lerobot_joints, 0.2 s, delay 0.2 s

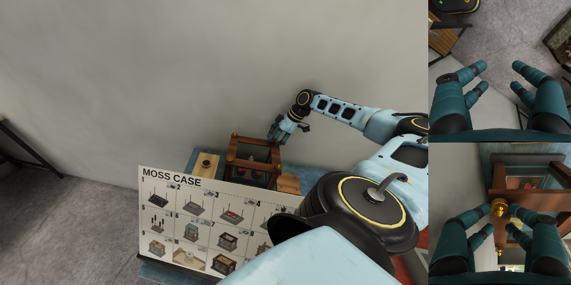R joints 89 104 -101 84 110 -68 -154, 361 -591 207, 27 21 -94, -63 78 0, 23, tips 19 -19 131, 19 20 131, -19 17 131, -19 -17 131. L joints 125 76 -124 103 -82 88 109, 444 392 297, 1 0 -100, 10 100 0, 36, tips 19 26 131, 19 -26 131, -19 -26 131, -19 26 131. Torso joints 795. Base. Head -39 44. Camera 117 -52 699, 56 -45 -70, -62 -78 0
{"right_j1.pos": 88.5, "right_j2.pos": 103.9, "right_j3.pos": -100.9, "right_j4.pos": 84.1, "right_j5.pos": 109.8, "right_j6.pos": -68.1, "right_j7.pos": -154.5, "right_grip.pos": 20, "right_thumb_x.pos": 18.6, "right_thumb_y.pos": -19.2, "right_thumb_z.pos": 131.5, "right_index_x.pos": 18.6, "right_index_y.pos": 19.5, "right_index_z.pos": 131.5, "right_middle_x.pos": -18.6, "right_middle_y.pos": 16.9, "right_middle_z.pos": 131.2, "right_ring_x.pos": -18.6, "right_ring_y.pos": -16.7, "right_ring_z.pos": 131.0, "left_j1.pos": 125.0, "left_j2.pos": 75.7, "left_j3.pos": -123.8, "left_j4.pos": 103.2, "left_j5.pos": -82.1, "left_j6.pos": 88.2, "left_j7.pos": 109.3, "left_grip.pos": 32, "left_thumb_x.pos": 18.8, "left_thumb_y.pos": 25.6, "left_thumb_z.pos": 131.2, "left_index_x.pos": 18.6, "left_index_y.pos": -26.2, "left_index_z.pos": 131.0, "left_middle_x.pos": -18.6, "left_middle_y.pos": -26.1, "left_middle_z.pos": 131.3, "left_ring_x.pos": -18.6, "left_ring_y.pos": 25.7, "left_ring_z.pos": 131.0, "t1.pos": 794.5, "forward.pos": 0.0, "left.pos": 0.0, "turn_left.pos": 0.0, "pan.pos": -38.7, "tilt.pos": 44.1}

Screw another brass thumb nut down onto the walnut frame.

{"right_j1.pos": 87.9, "right_j2.pos": 109.2, "right_j3.pos": -100.4, "right_j4.pos": 95.2, "right_j5.pos": 96.0, "right_j6.pos": -58.5, "right_j7.pos": -110.2, "right_grip.pos": 3, "right_thumb_x.pos": 18.6, "right_thumb_y.pos": 8.3, "right_thumb_z.pos": 118.1, "right_index_x.pos": 18.6, "right_index_y.pos": -19.1, "right_index_z.pos": 108.8, "right_middle_x.pos": -18.6, "right_middle_y.pos": -19.9, "right_middle_z.pos": 109.2, "right_ring_x.pos": -18.6, "right_ring_y.pos": 19.9, "right_ring_z.pos": 109.0, "left_j1.pos": 125.0, "left_j2.pos": 75.8, "left_j3.pos": -123.8, "left_j4.pos": 103.3, "left_j5.pos": -82.1, "left_j6.pos": 88.1, "left_j7.pos": 109.3, "left_grip.pos": 32, "left_thumb_x.pos": 18.8, "left_thumb_y.pos": 25.6, "left_thumb_z.pos": 131.1, "left_index_x.pos": 18.6, "left_index_y.pos": -25.8, "left_index_z.pos": 130.9, "left_middle_x.pos": -18.6, "left_middle_y.pos": -25.9, "left_middle_z.pos": 131.2, "left_ring_x.pos": -18.6, "left_ring_y.pos": 25.3, "left_ring_z.pos": 130.9, "t1.pos": 795.0, "forward.pos": -0.1, "left.pos": -0.1, "turn_left.pos": 0.0, "pan.pos": -38.6, "tilt.pos": 44.1}
